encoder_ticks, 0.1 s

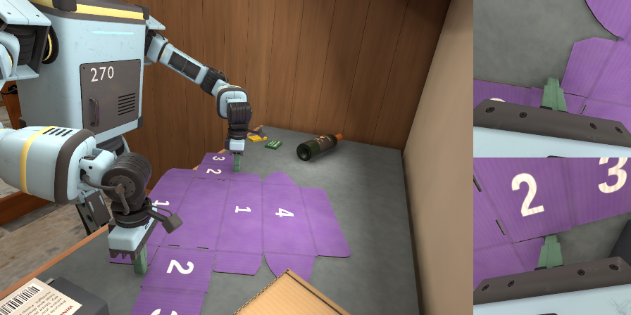R joints 66 54 -72 80 71 -76 10, 480 -406 12, 0 -1 -100, 27 -96 1, 0. L joints 71 20 -79 75 62 -83 71, 498 103 12, 1 0 -100, 28 -96 0, 0. Torso joints 504. Base. Camera 798 -729 450, -31 86 -41, 93 36 3
2796,2659,1224,2955,2861,1188,2160,0,2853,2270,1155,2904,2754,1102,2853,0,504,0,0,2048

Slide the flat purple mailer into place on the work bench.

2792,2641,1223,2991,2843,1182,2218,0,2851,2303,1162,2913,2760,1107,2817,0,503,0,0,2048
